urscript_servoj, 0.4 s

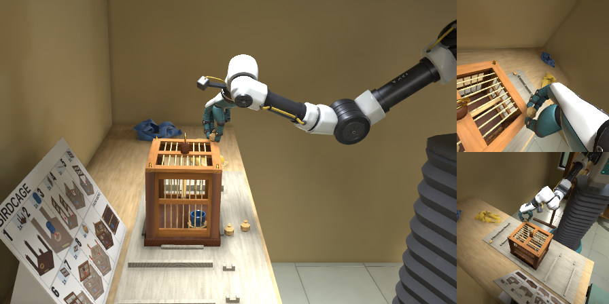R joints 39 22 71 -18 -99 68, 523 -508 242, 2 1 -100, 8 -100 -1, 17, tips 14 31 124, 24 64 125, 6 62 124, -10 43 56, -22 42 51. Torso joints 446. Base. Camera 981 560 621, -40 -85 -34, -91 41 5
servoj([0.6852, 0.3918, 1.2416, -0.3072, -1.7336, 1.1918])
rq_move(211)
set_thumb([0.014, 0.031, 0.124])
set_index([0.024, 0.064, 0.125])
set_middle([0.006, 0.062, 0.124])
set_ring([-0.010, 0.043, 0.056])
set_little([-0.022, 0.042, 0.051])
set_torso([0.446])
set_base([0.000, 0.000, 0.0000])

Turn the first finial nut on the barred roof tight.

servoj([0.9825, 0.3182, 0.7116, -0.4663, -1.8795, 1.7621])
rq_move(252)
set_thumb([0.018, 0.052, 0.117])
set_index([0.022, 0.053, 0.122])
set_middle([0.006, 0.056, 0.121])
set_ring([-0.010, 0.044, 0.055])
set_little([-0.021, 0.042, 0.051])
